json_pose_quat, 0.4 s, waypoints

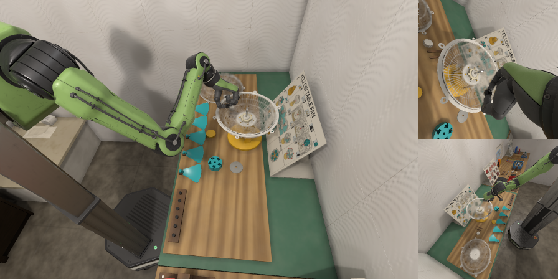R 462 -430 271, -29 -24 -93, 78 -61 -9, 5, tips 18 32 107, 18 61 107, 6 44 67, -10 41 60. Base. Camera -101 -712 887, 50 35 -79, 50 -87 -7
{"arm": {"position": [0.462, -0.430, 0.271], "rotation": [0.042, 0.879, 0.438, -0.186], "gripper": 0.005, "thumb": [0.018, 0.032, 0.107], "index": [0.018, 0.061, 0.107], "middle": [0.006, 0.044, 0.067], "ring": [-0.010, 0.041, 0.060]}, "base": [0.000, 0.000, 0.000]}

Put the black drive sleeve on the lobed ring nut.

{"arm": {"position": [0.464, -0.428, 0.272], "rotation": [0.042, 0.879, 0.437, -0.187], "gripper": 0.001, "thumb": [0.018, 0.035, 0.105], "index": [0.018, 0.059, 0.106]}, "base": [0.000, 0.000, -0.014]}
